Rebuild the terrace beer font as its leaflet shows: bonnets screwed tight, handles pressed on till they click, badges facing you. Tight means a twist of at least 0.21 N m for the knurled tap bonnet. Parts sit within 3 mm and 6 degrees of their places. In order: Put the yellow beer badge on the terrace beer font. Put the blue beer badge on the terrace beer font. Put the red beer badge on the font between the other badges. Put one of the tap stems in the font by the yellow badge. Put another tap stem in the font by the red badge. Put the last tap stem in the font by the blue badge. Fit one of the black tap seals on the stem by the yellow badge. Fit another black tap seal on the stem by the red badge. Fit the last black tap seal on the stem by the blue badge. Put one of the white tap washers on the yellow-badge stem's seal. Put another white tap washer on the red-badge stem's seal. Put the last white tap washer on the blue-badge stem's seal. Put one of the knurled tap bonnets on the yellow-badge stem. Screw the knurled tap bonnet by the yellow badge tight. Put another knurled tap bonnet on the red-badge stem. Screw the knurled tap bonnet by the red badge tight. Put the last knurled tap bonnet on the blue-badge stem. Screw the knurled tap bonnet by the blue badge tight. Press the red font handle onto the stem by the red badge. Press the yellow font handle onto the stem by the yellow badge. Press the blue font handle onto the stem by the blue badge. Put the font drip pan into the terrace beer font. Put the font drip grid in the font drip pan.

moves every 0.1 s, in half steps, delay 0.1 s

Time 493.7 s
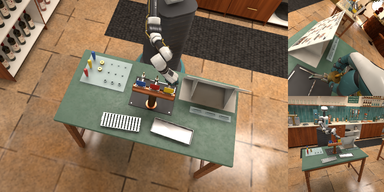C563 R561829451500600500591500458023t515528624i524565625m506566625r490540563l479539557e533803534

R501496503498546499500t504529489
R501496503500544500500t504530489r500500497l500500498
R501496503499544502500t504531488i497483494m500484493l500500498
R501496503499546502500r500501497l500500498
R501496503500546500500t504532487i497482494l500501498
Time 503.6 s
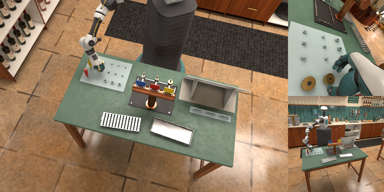C563 R437875506500600500565500424043t515518624i524576625m506575625r490541566l478539559e460782575

hold
hold
hold
R506492502
hold
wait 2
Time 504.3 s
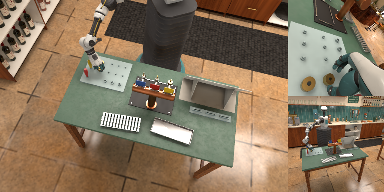C563 R437875506500600500565500424043t515518624i524576625m506575625r490541566l478539559e459781575

R505496504
R504500506
R504504506
R505506504
R505506504
R503508503
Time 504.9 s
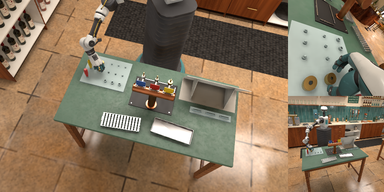C563 R438877506500600500565500424043t515518624i524576625m506575625r490541566l478539559e460784575

R504506501
R506506502
R504506501
R503508503
R506506502
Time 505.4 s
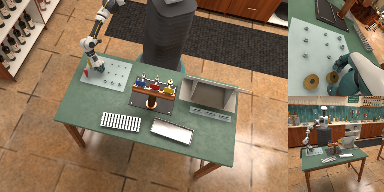C563 R437880506500600500565500424043t515518624i524576625m506575625r490541566l478539559e462788574

R506500502
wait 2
Rt500501500i500499500
Rt500505500i500495500m500496500
R506496502
Ri500495500m500496500
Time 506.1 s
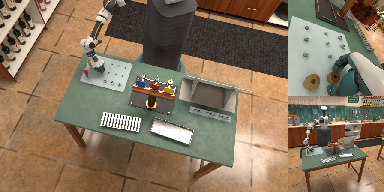C563 R437881506500600500565500424041t516519624i524575625m506575625r490541566l478539559e463789574

R505494504t499504500i500495500m500496500
Rm500496500
Rt500504500i500496500m500496500
Rt500504500i500495500m500496500
Rt500501500m500498500
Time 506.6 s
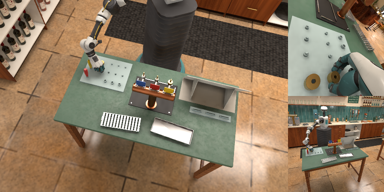C563 R437881506500600500565500424027t515525624i524567625m506568625r490541566l478539559e463789574

Rt500503500i499499500
Rt501510498i499497499m500496499r500500498l501500499
Rt502517496i499494498m500494498r500500497l501500497
Rt502518495i499493498m500493497
R506492502t501518495i499491498m499491497r500500497
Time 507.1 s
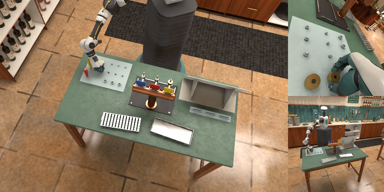C563 R437881507500600500565500424024t515527624i524566625m507567625r490541564l479539557e463789574

R504478499i498490497r500500497l501500498
R506460496l501501498
R510438478m500491497r500500497l500500498
R518422460t502517495l500500498
R529416440500502500500
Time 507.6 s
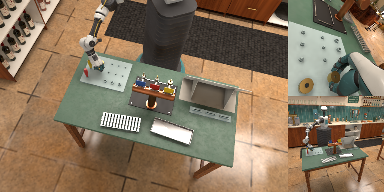C563 R439870502500600500565500424024t515527624i524565625m506566625r490540560l479540554e459779574

R539418431r500501497l500501498
R546420429501502498500
R551422431
R558424435500502500500
R565426440i499491498r500501499l500501499
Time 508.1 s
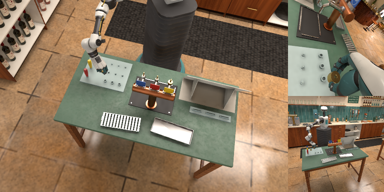C563 R450851483501600501564500423024t515527624i524565625m506566625r490541557l479541552e459772569

R570426444500502500500
R575426450
R581428454498502499500
R584432459
R586436464
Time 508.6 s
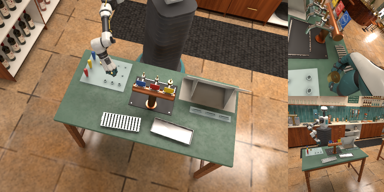C563 R470833469501600500563500422024t515527624i524565626m506566625r490542556l478542551e461774566

R590438467501502498500
R593438471
R598438474500502500500
R598444479
R599446481498502499500
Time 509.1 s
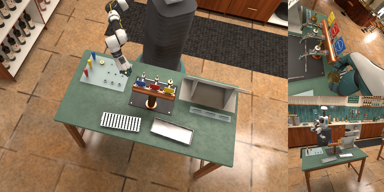C563 R494818462501600501562500421024t515527624i524565626m506566625r490542556l478542551e471787557

R603448485
R604450487500502500500
R607452490
R606456492499502502500
R608460495
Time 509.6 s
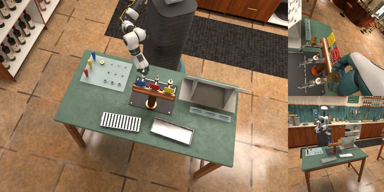C563 R520806458501600500560499420024t515527624i524565626m506566625r490542556l478542551e494799543

R609462497
R609464502
R609468504500502500500
R611472504
R613474505499502502500
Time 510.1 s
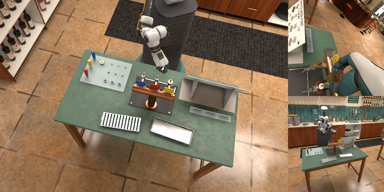C563 R549798457501600500559499420024t515527624i524565626m506566625r490542556l478542551e525803534

R614478506
R614482508
R603488508500502500500
R592492509
R565494508
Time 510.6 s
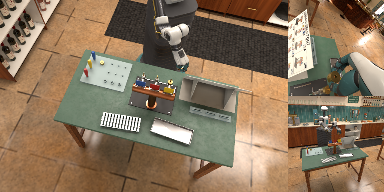C563 R577795459501600500558500419024t515527624i524565626m506566625r490542556l478542551e554800534

R540496505499500502500
R518496504
hold
R503496503
hold
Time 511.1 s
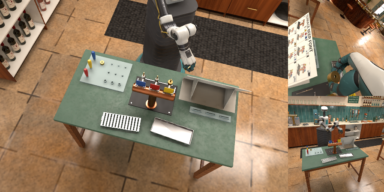C563 R582795459500600500558500419024t515527624i524565626m506566625r490542556l478542551e559799535

hold
hold
R501498504
R499498504
hold
hold
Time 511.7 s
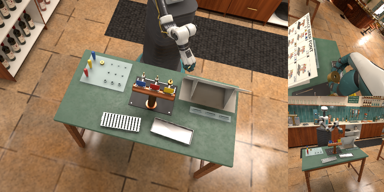C563 R582795459500600500558500419024t515527624i524565626m506566625r490542556l478542551e559799535

hold
B501500495
B503499482
B506498464
B509497449
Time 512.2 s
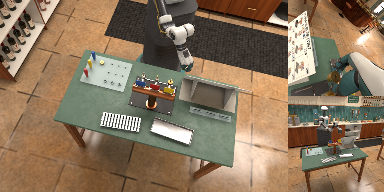C563 R574795458500600500554500416024t515527624i524565626m506566625r490542556l478542551e555799535

B511496441
B511496441
B509497447
B506498461
R506494508 B503499481
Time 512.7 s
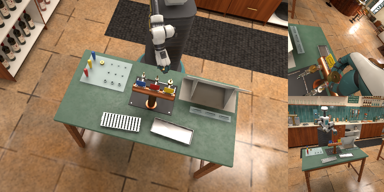C563 R542795455500600500537500407024t515527624i524565626m506566625r490542556l478542551e538799535

hold
hold
Rt501516496i498490497r499501499
hold
hold
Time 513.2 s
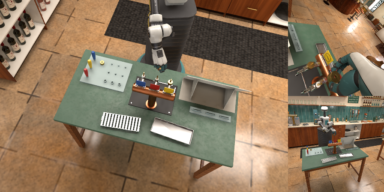C563 R541795456500600500536500407024t515527624i524565626m506566625r490543556l478542551e538799536

hold
hold
hold
R503500503500490500500
R501506503500478500500
R499510502500470500500
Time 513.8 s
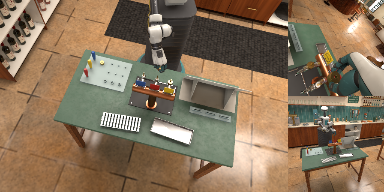C563 R541796456500600500541500409024t514527624i523565625m506566625r490543556l478542551e536799535

R499512504500464500500
R499512504500462500500
R499512502500462500500
R501512503498460499500
R501512503498460499500
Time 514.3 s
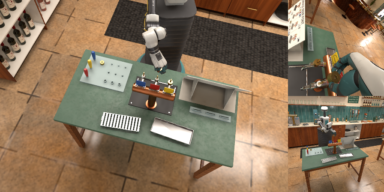C563 R540800456500600500568500427024t514527624i523565625m506566625r490543556l478542551e529798534

R501512503500462500500
R501512503500462500500
R501514504500462500500
R499514504500462500500
R501512503500462500500
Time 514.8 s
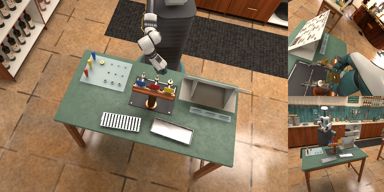C563 R540804456500600500589500455024t514527624i523565625m506566625r490543556l478542551e526794532

R501512503500462500500
R501512503500460500500
R501514503500462500500
R503514503500468500500
R502516505500474500500
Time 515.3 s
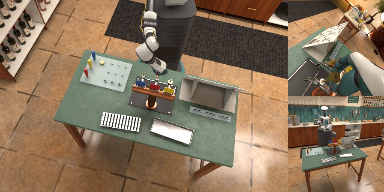C563 R540809456500600500599500488024t514527624i523565625m506566625r490543556l478542551e526786529

R503516503498484499500
R501520503
R501512503500500500500
hold
hold
